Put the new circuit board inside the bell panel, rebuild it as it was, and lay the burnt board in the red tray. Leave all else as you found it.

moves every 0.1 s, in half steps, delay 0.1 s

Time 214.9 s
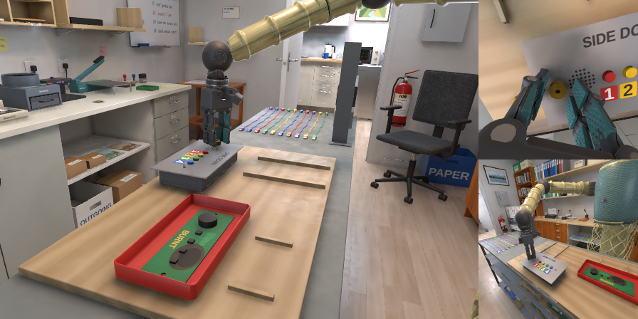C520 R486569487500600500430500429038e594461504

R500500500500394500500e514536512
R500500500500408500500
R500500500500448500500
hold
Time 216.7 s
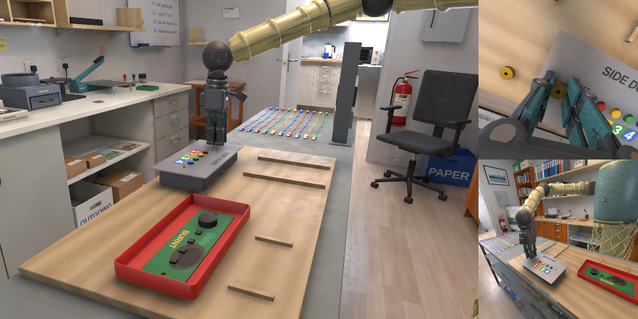C520 R486568487500600500473500404021e596467506

R500500500500604500500e483464487
R500500500500604500500
R500500500500606500500
R500500500500606500500
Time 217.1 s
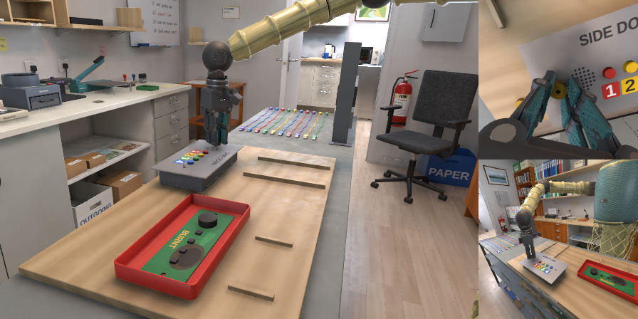C520 R486569487500600500413500450021e594461504

R500500500500604500500
R500500500500604500500
R500500500500606500500
R500500500500606500500e490478490
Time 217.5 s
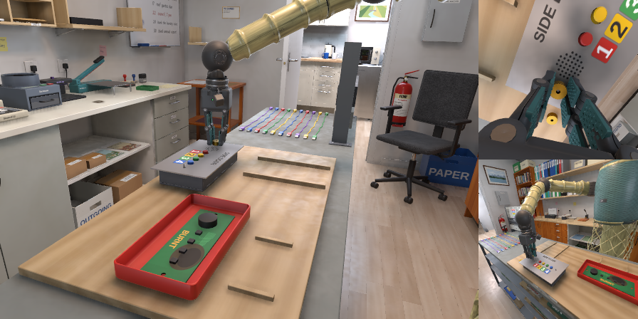C520 R486569487500600500403500526021e592458503

R502500500500604500500
R502500500500604500500
R502500500500604500500
R502500500500604500500
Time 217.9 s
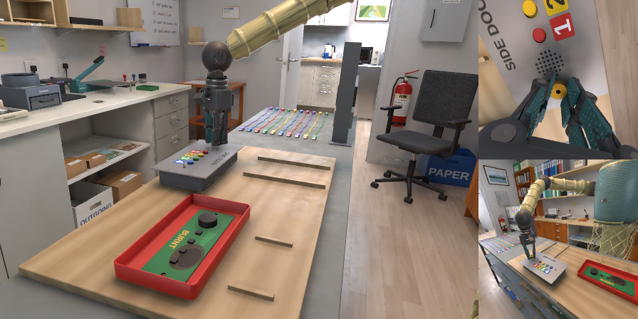C520 R486569487500600500450501587021e591454501

R502500500500604500500
R502500500500606500500e487472484
R500500500500606500500
R500500500500604498500
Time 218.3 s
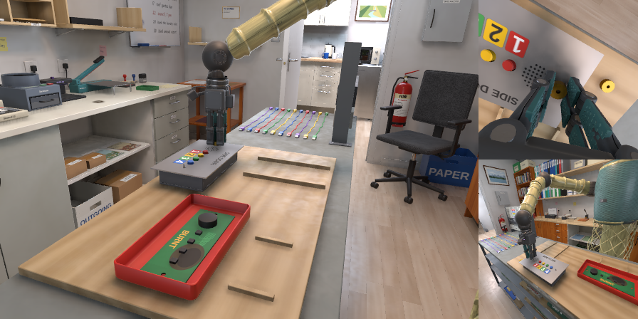C520 R486569487500600499526501597021e588449498

R500500500500606500500
R500498500500606500500
R500498500500602500500
R500498500500596500500
